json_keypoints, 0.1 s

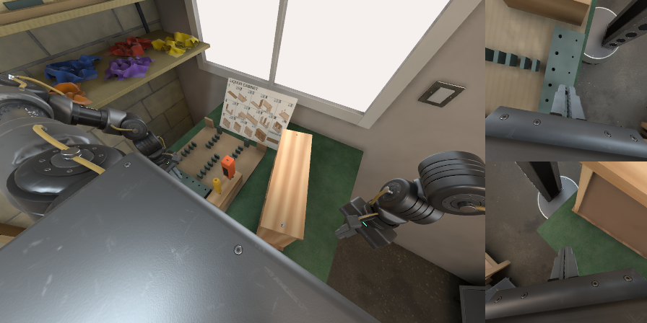R 354 -149 244, -22 12 -97, 47 88 0, 0. L 245 489 110, 1 -30 -95, -100 -3 0, 6. Base. Head 34 55. Camera 109 40 763, 47 32 -82, 56 -83 0
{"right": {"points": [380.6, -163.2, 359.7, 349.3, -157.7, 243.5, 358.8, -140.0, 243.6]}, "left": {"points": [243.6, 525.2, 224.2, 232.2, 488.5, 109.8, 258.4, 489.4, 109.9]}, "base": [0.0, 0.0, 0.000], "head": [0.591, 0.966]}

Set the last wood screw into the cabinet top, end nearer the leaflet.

{"right": {"points": [380.9, -163.3, 359.6, 348.4, -159.9, 243.5, 360.3, -137.9, 243.5]}, "left": {"points": [268.5, 516.1, 264.6, 260.6, 478.0, 150.6, 280.6, 479.0, 150.7]}, "base": [0.1, 0.0, 0.000]}
